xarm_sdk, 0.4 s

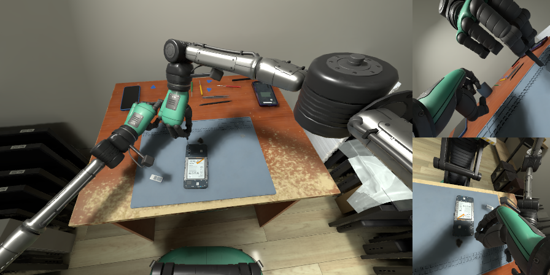R 480 61 846, 11 -17 -98, -88 44 -18, 0, tips 17 38 124, 21 50 122, 4 48 119, -9 33 67, -19 34 62. L 578 161 825, 73 -24 -63, -54 37 -76, 10, tips 17 -29 107, 18 -65 108, 7 -44 74, -10 -41 65, -21 -40 59. Base. Head 0 44. Camera 148 0 1258, 60 0 -80, 0 -100 0
right.set_servo_cartesian([480.0, 61.4, 846.1, -169.7, -5.9, -117.8])
right.set_gripper_position(0)
right.move_thumb(16.7, 37.6, 123.9)
right.move_index(20.7, 50.4, 122.2)
right.move_middle(4.1, 47.8, 119.1)
right.move_ring(-8.7, 32.8, 67.2)
right.move_little(-19.5, 33.8, 62.2)
left.set_servo_cartesian([578.0, 161.0, 824.7, -129.8, 8.1, -114.8])
left.set_gripper_position(92)
left.move_thumb(17.2, -29.0, 106.6)
left.move_index(17.7, -65.1, 107.6)
left.move_middle(6.7, -43.7, 73.6)
left.move_ring(-9.6, -40.7, 65.5)
left.move_little(-20.9, -39.6, 59.3)
base.move(0.0, 0.0, 0.0)
head.move(0.1, 43.9)

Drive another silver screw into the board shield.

right.set_servo_cartesian([481.4, 60.0, 844.6, -169.3, -6.1, -100.0])
right.move_thumb(16.3, 44.1, 121.8)
right.move_index(20.4, 46.6, 120.8)
right.move_middle(4.5, 45.9, 118.2)
right.move_ring(-8.8, 32.0, 67.8)
right.move_little(-19.0, 33.4, 62.5)
left.set_servo_cartesian([577.9, 160.9, 824.6, -129.9, 8.0, -114.8])
left.set_gripper_position(90)
left.move_middle(6.7, -43.7, 73.8)
left.move_ring(-9.6, -40.7, 65.1)
left.move_little(-20.7, -39.5, 59.3)
base.move(0.0, 0.1, 0.0)
head.move(0.2, 43.9)
